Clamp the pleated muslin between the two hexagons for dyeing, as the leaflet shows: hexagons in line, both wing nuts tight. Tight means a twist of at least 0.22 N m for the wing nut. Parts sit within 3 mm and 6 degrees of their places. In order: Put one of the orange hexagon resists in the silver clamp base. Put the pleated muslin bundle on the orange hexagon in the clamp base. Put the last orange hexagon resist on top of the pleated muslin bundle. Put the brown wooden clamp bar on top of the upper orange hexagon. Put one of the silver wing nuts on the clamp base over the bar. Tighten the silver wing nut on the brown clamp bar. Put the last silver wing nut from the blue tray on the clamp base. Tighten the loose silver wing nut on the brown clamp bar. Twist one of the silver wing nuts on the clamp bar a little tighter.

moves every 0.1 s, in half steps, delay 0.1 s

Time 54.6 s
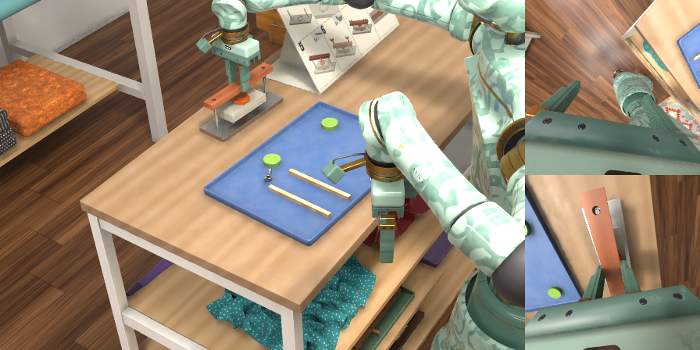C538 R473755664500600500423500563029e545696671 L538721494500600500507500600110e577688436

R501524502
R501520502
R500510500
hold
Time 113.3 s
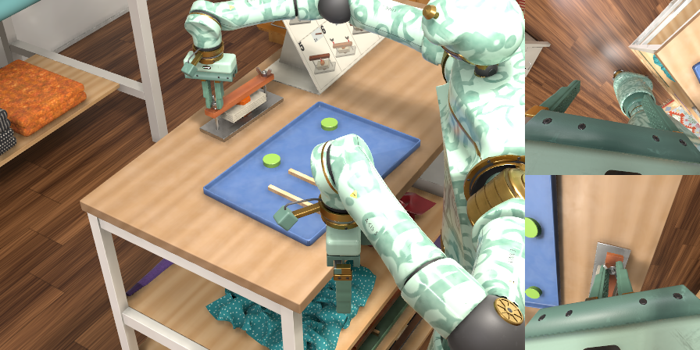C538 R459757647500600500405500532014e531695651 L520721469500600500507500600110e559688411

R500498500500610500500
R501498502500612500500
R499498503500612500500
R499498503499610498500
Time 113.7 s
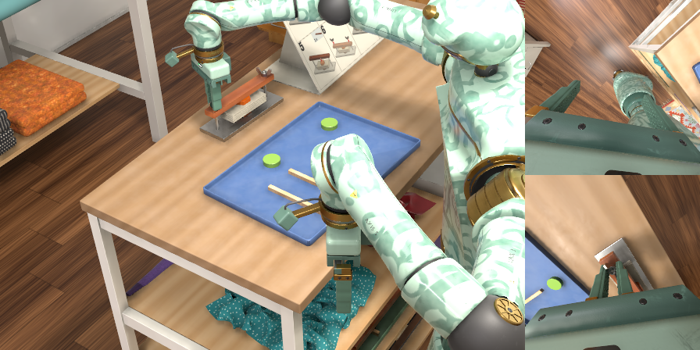C538 R459757648500600500460500592014e531696651 L520721469500600500507500600110e559688411

R499498503499612498500
R501498502500614500500
R502498503500612500500
R502498503500610500500
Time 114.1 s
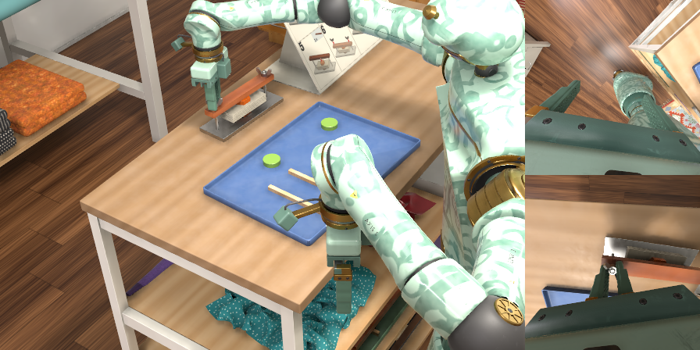C538 R459757648501600500542500591014e531697652 L520721469500600500507500600110e559688411

R502498503500612500500
R502498503499612498500e501514502
R502498503499602498500
R502498503500540500500
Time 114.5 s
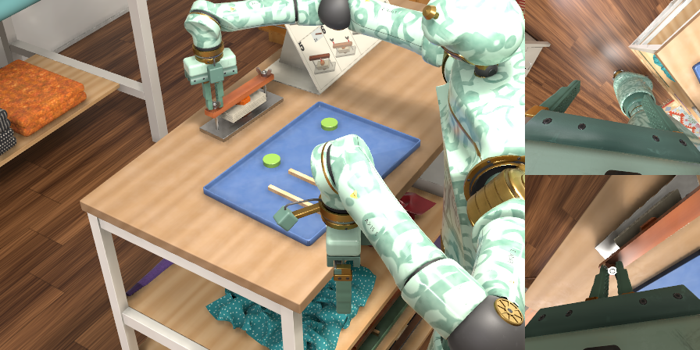C538 R459757648500600500595500530014e531699652 L520721469500600500507500600110e559688411

R502498503500474500531
R502498503500426500500
R501498502501400502500
R501498497501390502500
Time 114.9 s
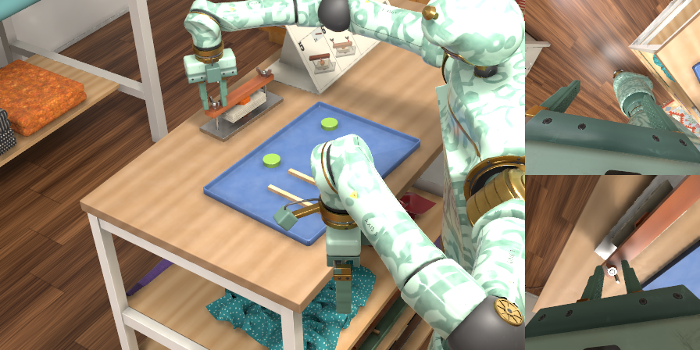C538 R459756648501600500594499535045e531700652 L520721469500600500507500600110e559688411

R501498497500390500500
R500498500500390500500
R500500500501388502500
R502500499499388503500
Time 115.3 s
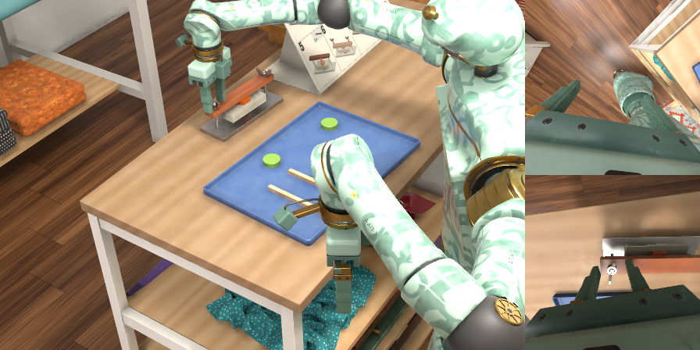C538 R459756648501600500537500593045e531698651 L520721469500600500507500600110e559688411

R501498497498390501500
R500498500500388500500
R502498499501390502500
R502498499501388502500
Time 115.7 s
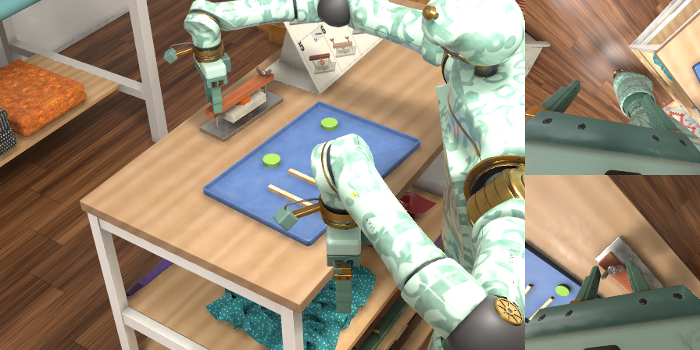C538 R459757648501600500456501590045e531697651 L520721469500600500507500600110e559688411

R502498499500390500500
R502498499500388500500
R502498499498400501460
R503500501500460500460
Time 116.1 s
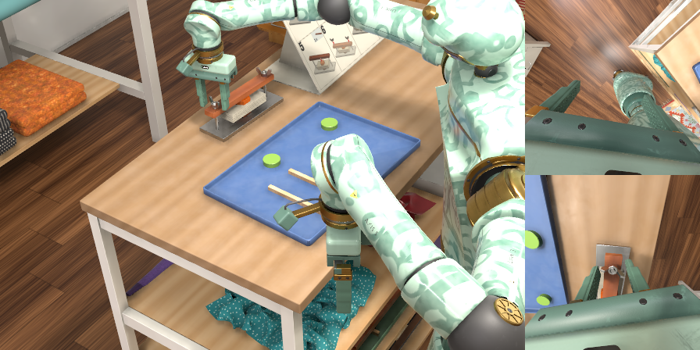C538 R459756647501600500403501526045e531695651 L520721469500600500507500600110e559688411

R500500500500526500469
R502500499500574500500
R502500499500600500500
R500500500499610498500
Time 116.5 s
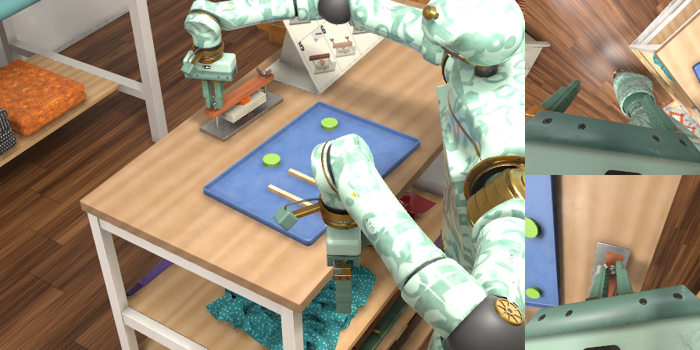C538 R459756648500600500405500532014e531695651 L520721469500600500507500600110e559688411

R500500500499612498500
R500500500500612500500
R501500502500610500500
R501500502499610498500
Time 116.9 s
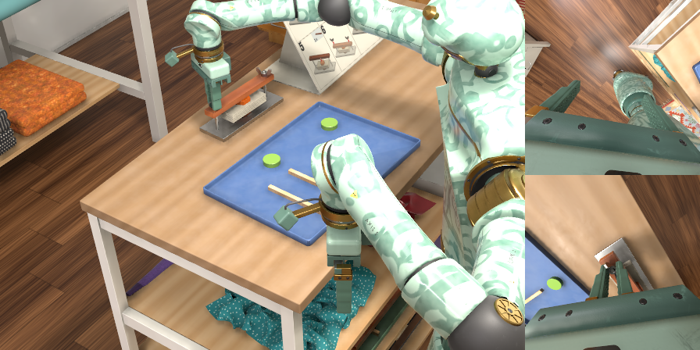C538 R459756648500600500460500592014e531697652 L520721469500600500507500600110e559688411

R501500502499612498500
R501500502499612498500
R501500502500612500500
R502500503500612500500
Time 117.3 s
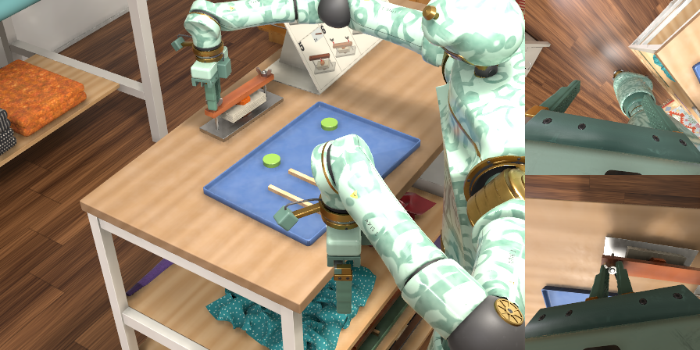C538 R459756648501600500541500591014e531698652 L520721469500600500507500600110e559688411

R502500503499612498500
R502498503499612498500
R502498503499604498500
R502498503500564500500
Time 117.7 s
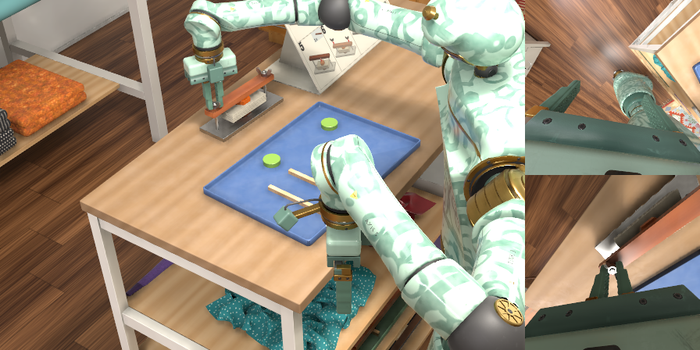C538 R459757648500600500595500530014e531699652 L520721469500600500507500600110e559688411

R502498503502524499500
hold
hold
R502498503500476500531
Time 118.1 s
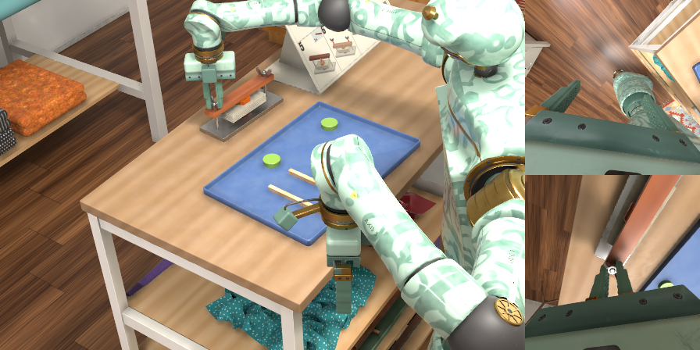C538 R459757648501600500600499501014e531700652 L520721469500600500507500600110e559688411

R502498503500448500500
R502498503501420502500
R500500500501400502500
R499498498501390502500
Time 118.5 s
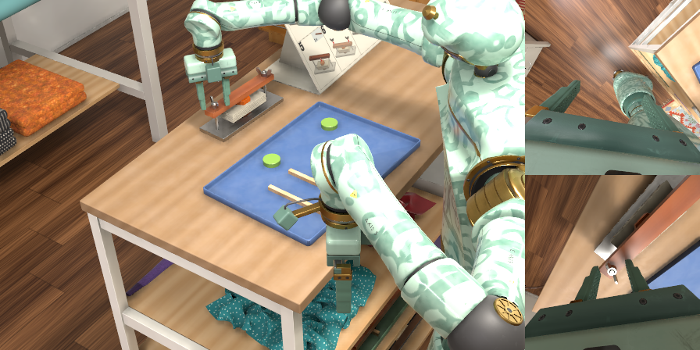C538 R459757648500600500594500535045e531699652 L520721469500600500507500600110e559688411

R499498498501390502500
R502498499500388500500
R502500499500388500500
R499498498501390502500
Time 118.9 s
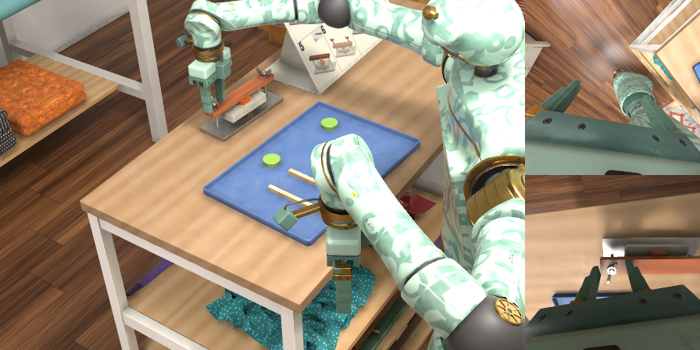C538 R459757648501600500536500593045e531698652 L520721469500600500507500600110e559688411

R501498497501390502500
R502498499500390500500
R502498499500390500500
R502498499498390501500
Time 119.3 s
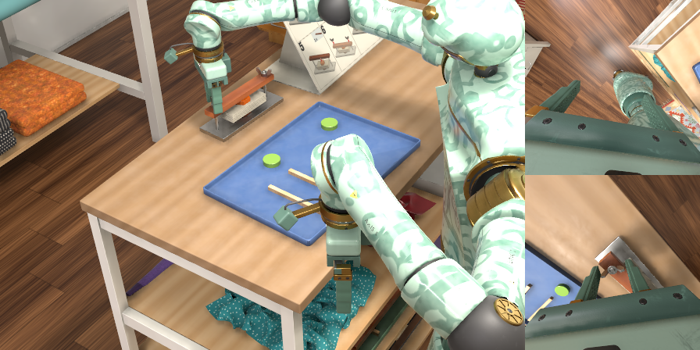C538 R459757648501600500455500590045e531696651 L520721469500600500507500600110e559688411

R502498499498390501500
R502498499501390502500
R502500499501400502460
R503500501500458500460
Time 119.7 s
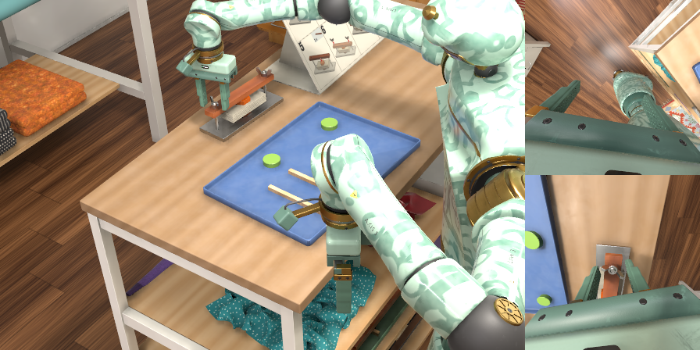C538 R459756647500600500404500527045e531695651 L520721469500600500507500600110e559688411

R501500502500524500464
R501498502500574500500
R501498502499602498500
R501498502499612498500
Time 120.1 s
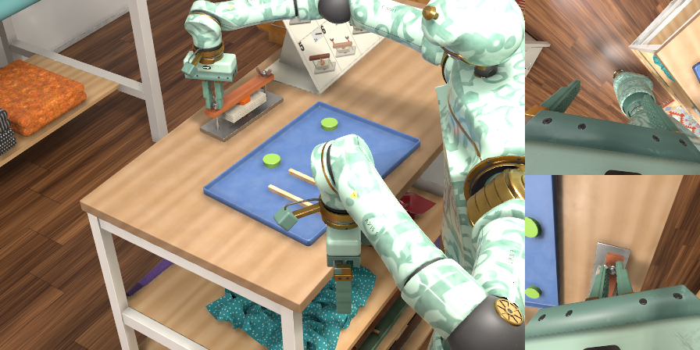C538 R459757647500600500405500531014e531695651 L520721469500600500507500600110e559688411

R499498503500612500500
R499498503500612500500
R499498503499612498500
R501498502499610498500
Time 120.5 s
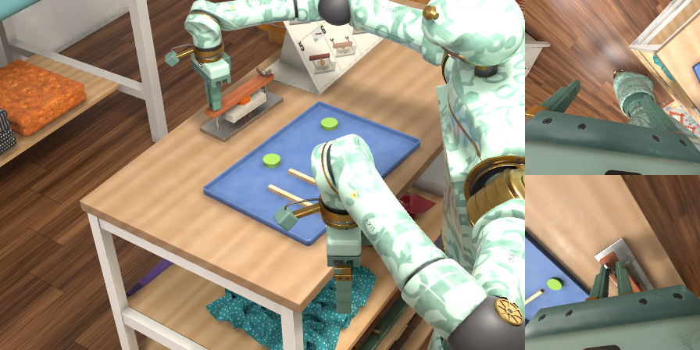C538 R459757647500600500461500592014e531696652 L520721469500600500507500600110e559688411

R502498503500610500500
R502498503500612500500
R502498503499612498500
R502498503499610498500
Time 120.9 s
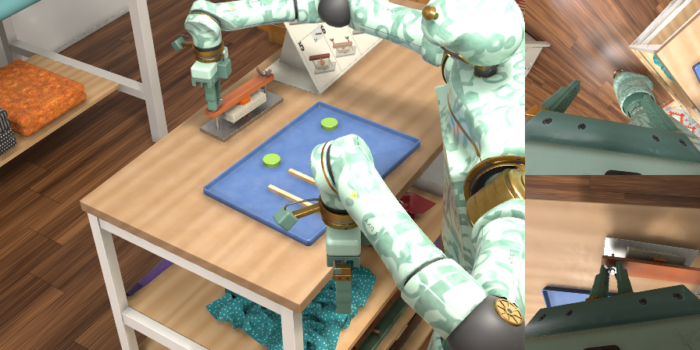C538 R459757648500600500542500591014e531697652 L520721469500600500507500600110e559688411

R502498503499610498500
R502498503499610498500
R502498503502600499500
R502498503502542499500
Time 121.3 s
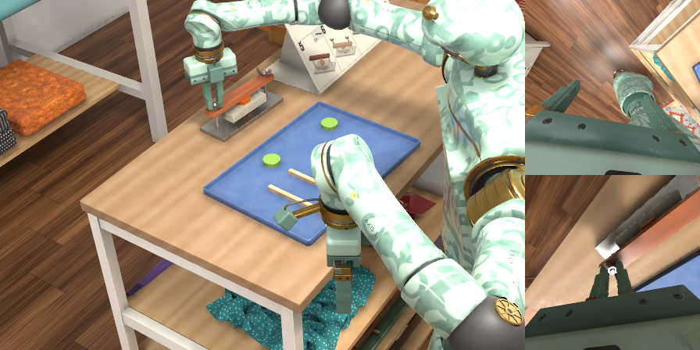C538 R459757648500600499595500530014e531699652 L520721469500600500507500600110e559688411

R502498503500476500531
R502498503500426500500
R501498502501400502500
R499498498501390502500
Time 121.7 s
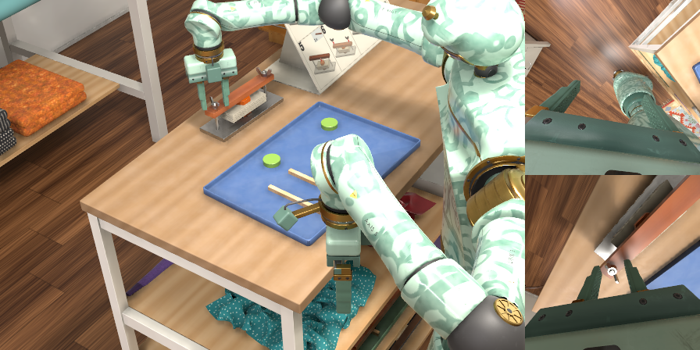C538 R459757648501600500594500535045e531699652 L520721469500600500507500600110e559688411

R499498498500390500500
R499498498500388500500
R502498499501388502500
R501498497501390502500
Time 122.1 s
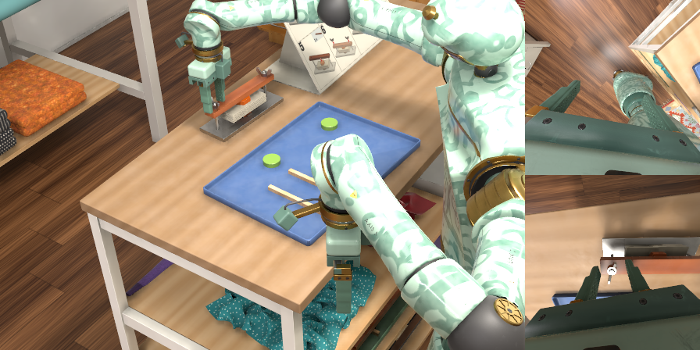C538 R459757648501600500536500593045e531697651 L520721469500600500507500600110e559688411

R502500499500390500500
R502500499500390500500
R502498499498390501500
R502498499498390501500
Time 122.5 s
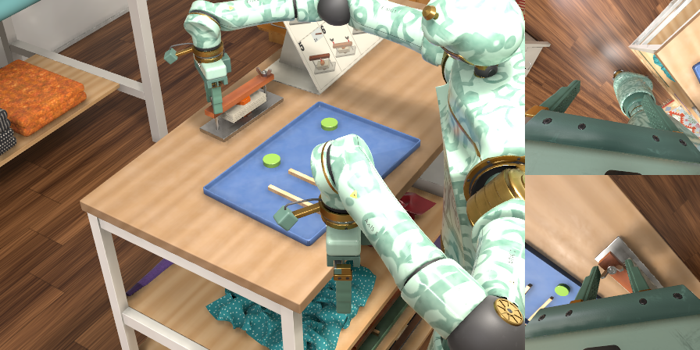C538 R459757648501600500455500589045e531696651 L520721469500600500507500600110e559688411

R502498499501388502500
R502498499501388502500
R502498499500402500460
R500500500500458500460
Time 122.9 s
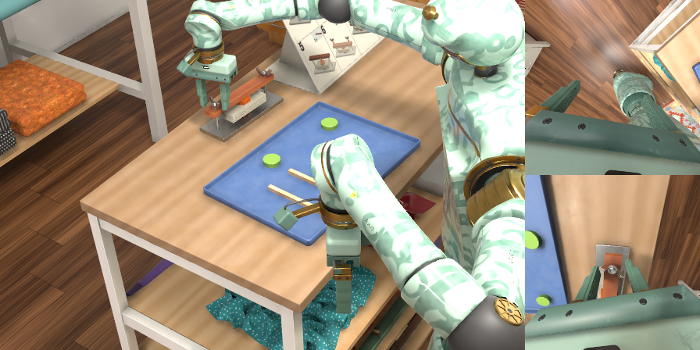C538 R459756648500600500404500527045e531695651 L520721469500600500507500600110e559688411

R500500500500526500460
R500498500500574500484
R500498500500600500500
R500498500500608500500
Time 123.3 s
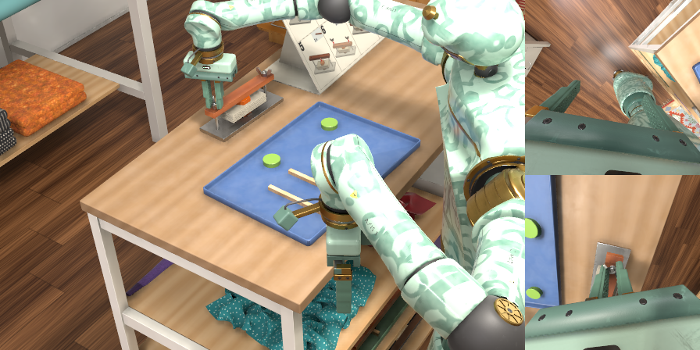C538 R459757648501600500405500533014e531695651 L520721469500600500507500600110e559688411

R500498500499612498500
R499498503499610498500
R499498503500612500500
R499498503500612500500
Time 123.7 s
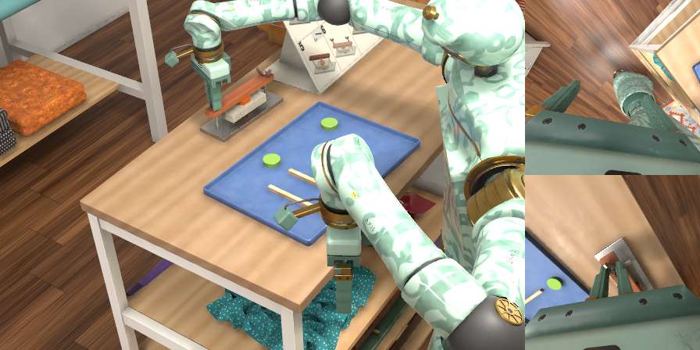C538 R459757648501600500460500592014e531696651 L520721469500600500507500600110e559688411

R499498503500612500500
R499498503500610500500
R502498503500610500500e502514503
R502498503500612500500
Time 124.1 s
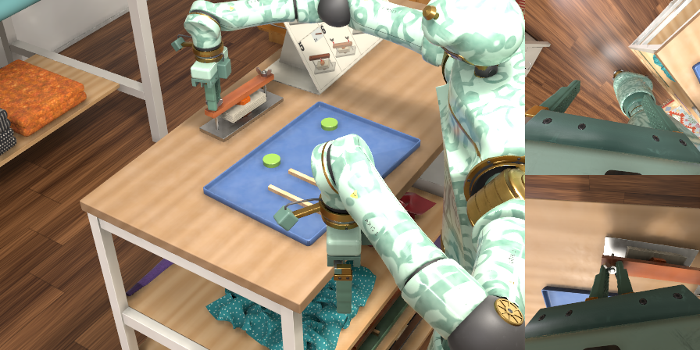C538 R459757648501600500541500591014e531697651 L520721469500600500507500600110e559688411

R502498503499612498500
R502498503499612498500
R502498503500604500500
R502498503500566500500
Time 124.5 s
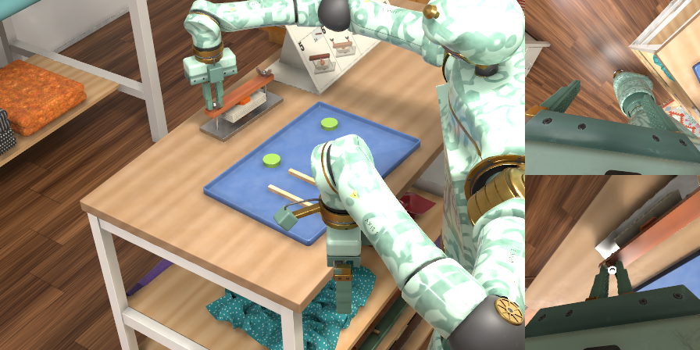C538 R459757648500600500595500531014e531700652 L520721469500600500507500600110e559688411

hold
hold
R502498503500500500500
hold
R502498503500496500531
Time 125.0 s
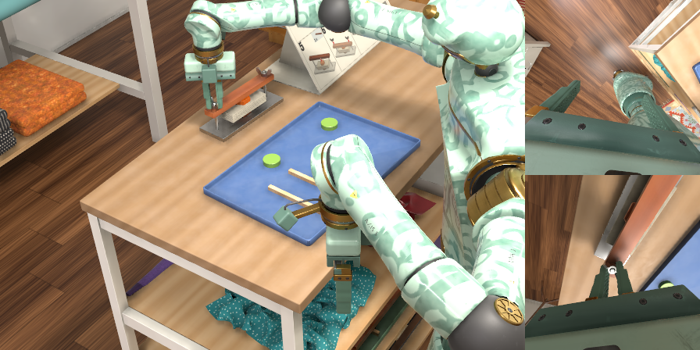C538 R459757648500600500600500502014e531700652 L520721469500600500507500600110e559688411

R502498503500476500500
R502498503500452500500
R501498502500422500500
R502498499501400502500
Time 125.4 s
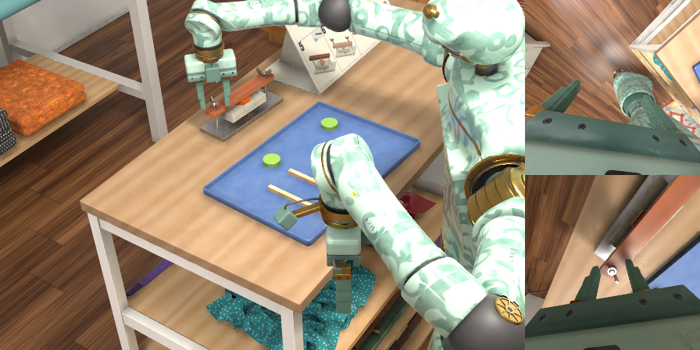C538 R459757648500600500596500527045e531700652 L520721469500600500507500600110e559688411

R501498497501390502500
R500500500500390500500
R499498498500390500500
R501498497501390502500
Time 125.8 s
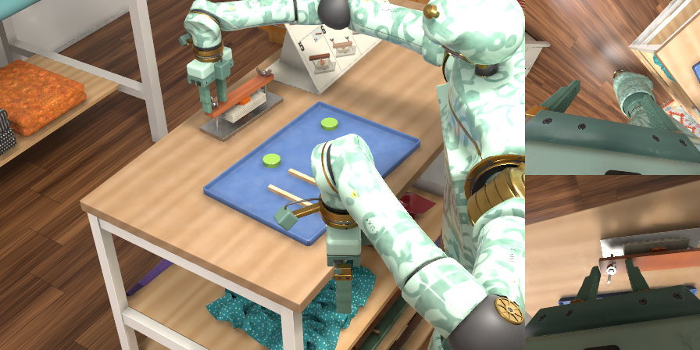C538 R459757648501600500546500589045e531698651 L520721469500600500507500600110e559688411

R502498499501390502500
R502498499498390501500
R500498500500388500500
R501498497501390502500
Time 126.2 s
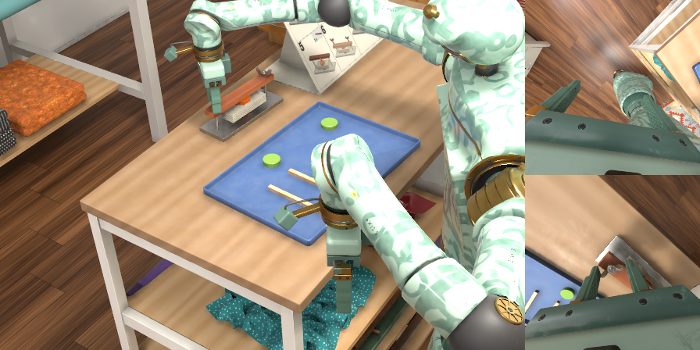C538 R459756648501600500465501594045e531697651 L520721469500600500507500600110e559688411

R501500497501390502500
R502500499500388500500
R503498501500388500500
R502498499498400501460
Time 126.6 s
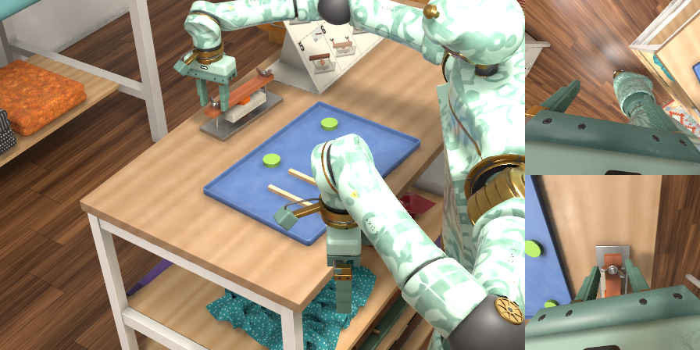C538 R459757647501600500411500546045e531696651 L520721469500600500507500600110e559688411

R502498499500460500460
R500498500500526500466
R500498500500574500500
R500498500500600500500
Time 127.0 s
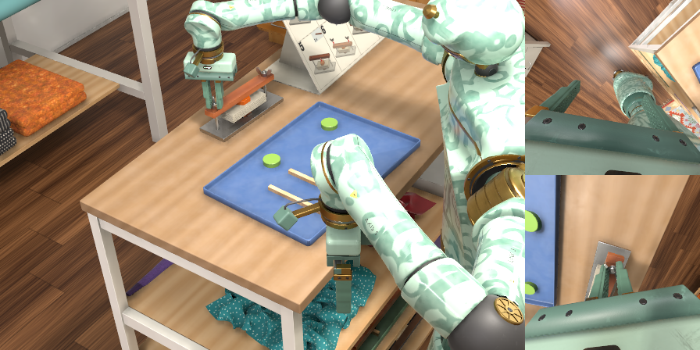C538 R459757647501600500403501524014e531695651 L520721469500600500507500600110e559688411

R500498500500610500500
R501498502499612498500
R499498503499612498500
R499498503500610500500
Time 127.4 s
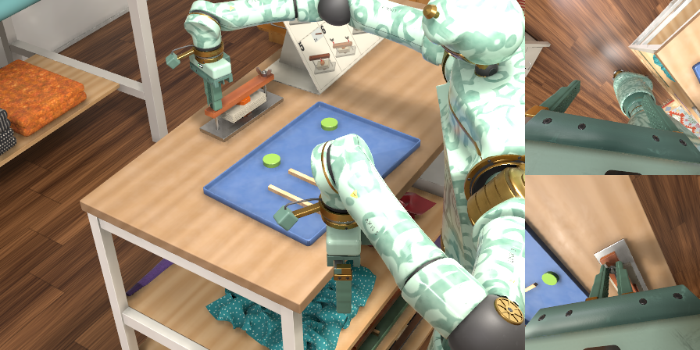C538 R459757647501600500451501587014e531696651 L520721469500600500507500600110e559688411

R499498503500612500500
R501498502500610500500
R501498502500610500500
R502498503499612498500
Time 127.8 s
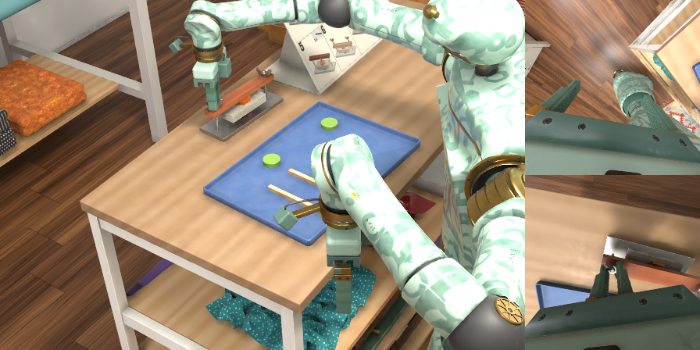C538 R459757648500600500521500598014e531697651 L520721469500600500507500600110e559688411

R502498503499612498500
R502498503500612500500
R502498503502612499500
R502498503499604498500
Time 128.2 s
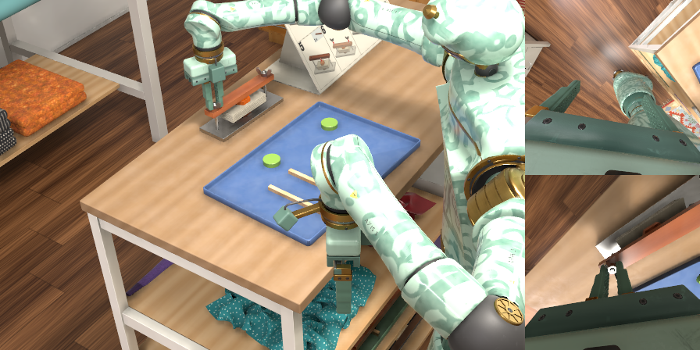C538 R459757648500600500592500540014e531699652 L520721469500600500507500600110e559688411

R502498503500566500500
hold
hold
hold
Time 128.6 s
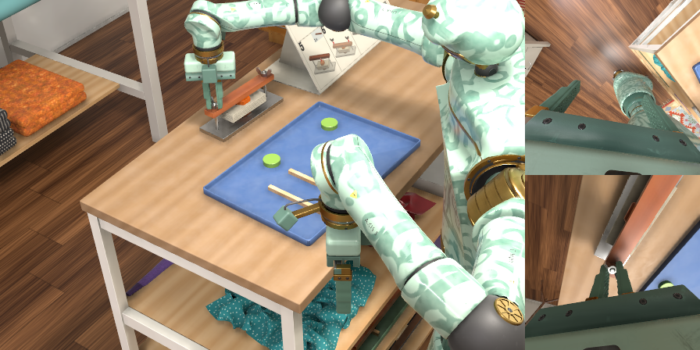C538 R459757648500600500600500502014e531700652 L520721469500600500507500600110e559688411

R502498503500478500531
R502498503500450500500
R501498502500420500500
R500498500501400502500
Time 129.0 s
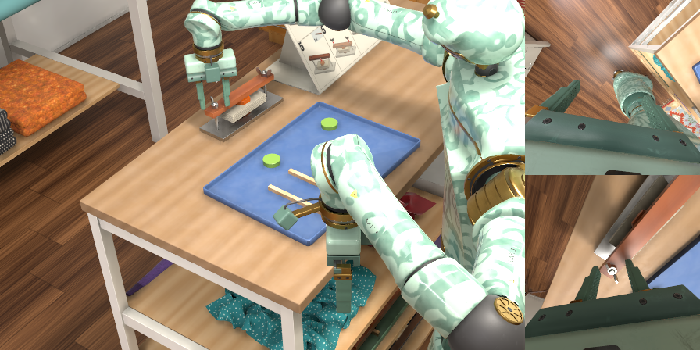C538 R459757648501600499596500527045e531699652 L520721469500600500507500600110e559688411

R501498497501392502500
R502498499501388502500
R500498500501390502500
R500500500501390502500
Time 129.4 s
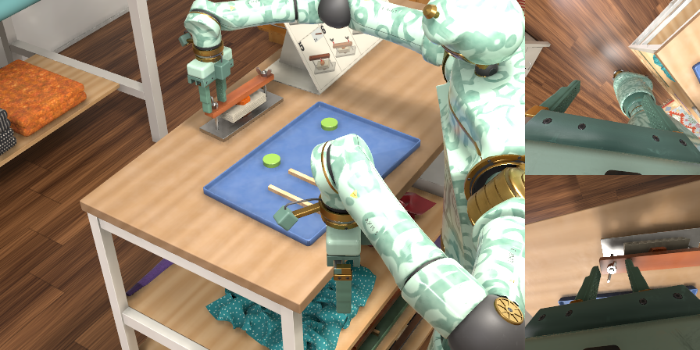C538 R459756648500600500546500589045e531698652 L520721469500600500507500600110e559688411

R501500497500390500500
R501498497500390500500
R502498499501390502500
R502498499501390502500
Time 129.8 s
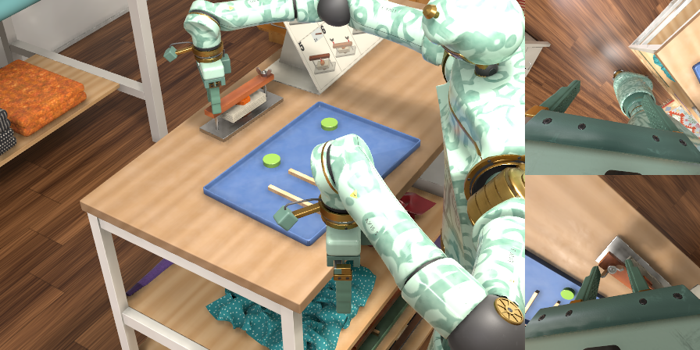C538 R459757648501600500465500594045e531696651 L520721469500600500507500600110e559688411

R502498499500390500500
R502498499500390500500
R502498499498390501500
R503498501500404500460
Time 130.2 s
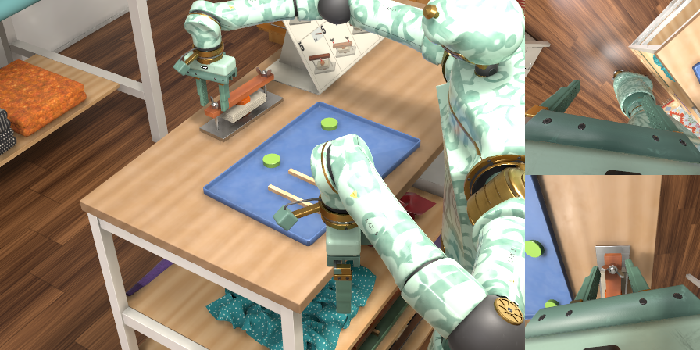C538 R459756647501600500407500537045e531695651 L520721469500600500507500600110e559688411

R500498500500480500460
R499500498500564500460
R500500500499604498500
R500500500500614500500
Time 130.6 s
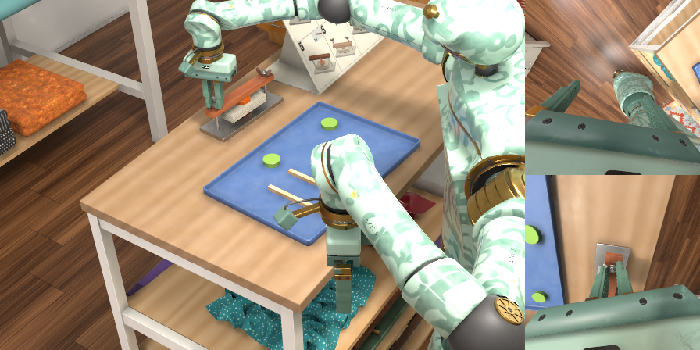C538 R459756647501600500405501531014e531695651 L520721469500600500507500600110e559688411

R501500502500612500500
R499500503500612500500
R499500503500612500500
R499500503500612500500
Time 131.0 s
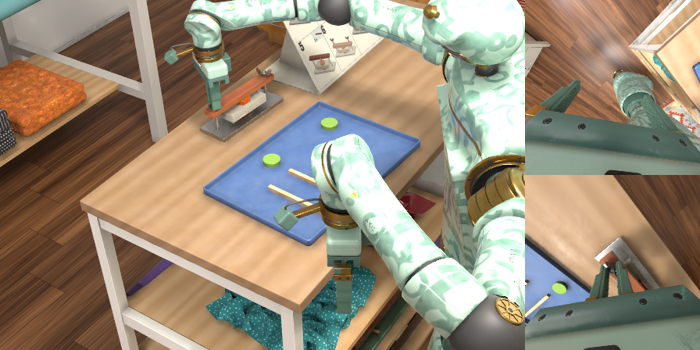C538 R459756647501600500460500592014e531696651 L520721469500600500507500600110e559688411

R499500503499612498500
R500500504499612498500
R500500504500614500500
R500500504500612500500
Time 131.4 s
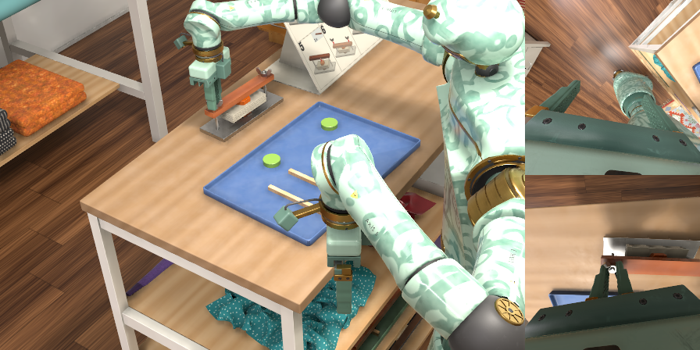C538 R459756647501600500551500586014e531697651 L520721469500600500507500600110e559688411

R500500504500610500500
R500500504502610499500
R503500505502612499500
R503500505500610500500
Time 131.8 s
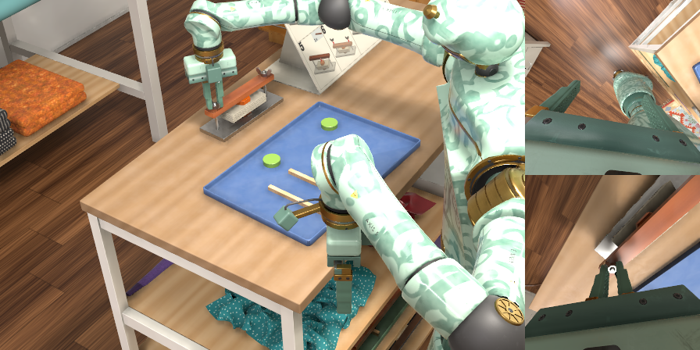C538 R459756647500600500598500520014e531699652 L520721469500600500507500600110e559688411

R503500505499612498500
R503500505499612498500e501516502
R505500504501612497500
R505500504501606497500
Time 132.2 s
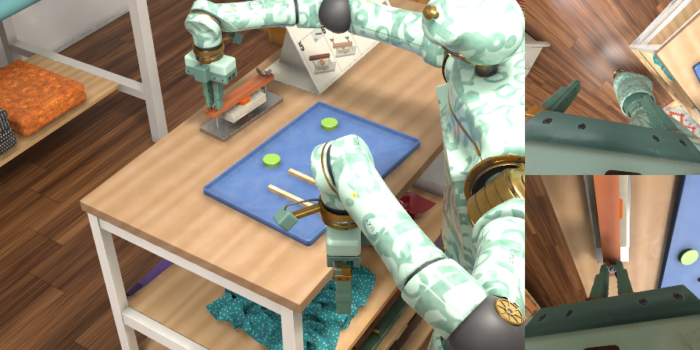C538 R459756647500600500587500450014e531701652 L520721469500600500507500600110e559688411

R505500504499566498500
R505500504500524500500
hold
hold
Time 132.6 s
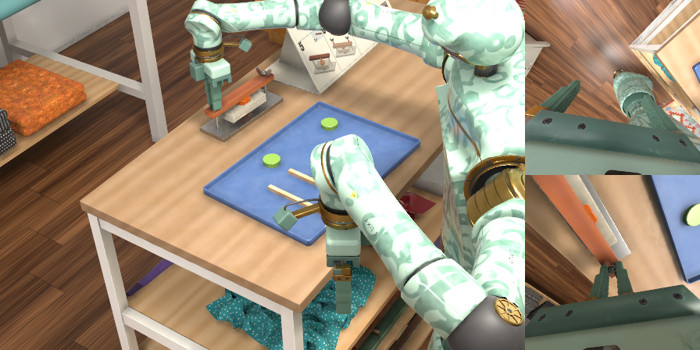C538 R459756647500600500552500414014e531702652 L520721469500600500507500600110e559688411

R505500504499536498500
R505500504499570498500
R504500503501582497500
R504500503501580497500
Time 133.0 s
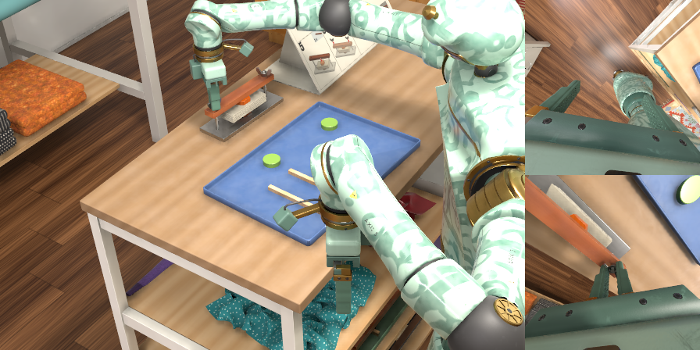C538 R459756647500600500521500402014e531703653 L520721469500600500507500600110e559688411

R504500503499550498500
R505500504500520500500
hold
hold
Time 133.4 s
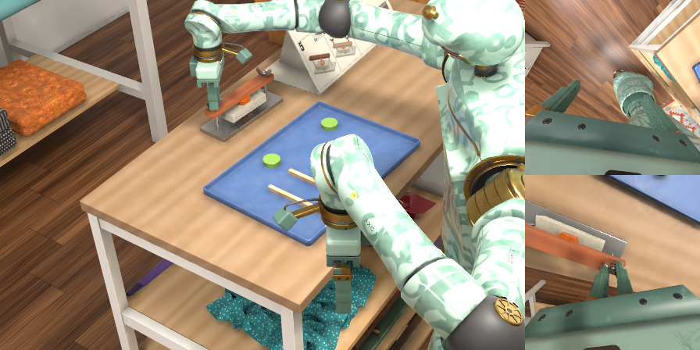C538 R459756647500600500492500400014e531704652 L520721469500600500507500600110e559688411

hold
R504500503499502498531
hold
hold
R503498501
